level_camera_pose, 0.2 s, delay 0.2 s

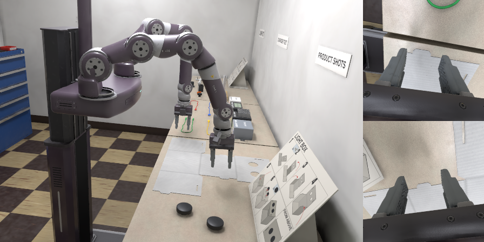R 196 553 1095, 8 100 -2, -98 8 18, 56. L 45 586 1585, 1 100 0, 99 -1 -11, 54. Base. Camera 651, 2 33 94, 100 -7 0
R549638524508600498402508518056 L511646646501600500599499489054 B500500500

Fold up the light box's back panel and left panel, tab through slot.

R555645532509600499401509512056
